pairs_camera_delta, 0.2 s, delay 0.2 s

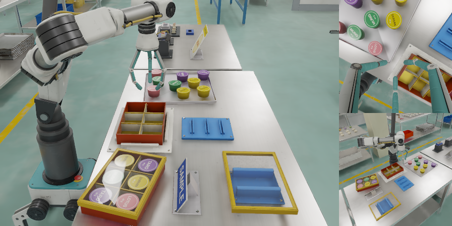R -76 -105 1186, 0 84 54, -4 54 -84, 56, tips 0 -34 200, 30 17 199, -30 17 200. Base. Camera 598, -1 -87 -50

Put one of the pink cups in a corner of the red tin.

position x=+10 y=-37 z=+81 rotation rx=-2.5 ry=+0.1 rz=-0.1 grip=-1 thumb thumb_x=+0 thumb_y=+1 thumb_z=+0 index index_x=+0 index_y=+0 index_z=+0 middle middle_x=+1 middle_y=+0 middle_z=+0 | base forward=+0 left=+0 turn_left=+0.0
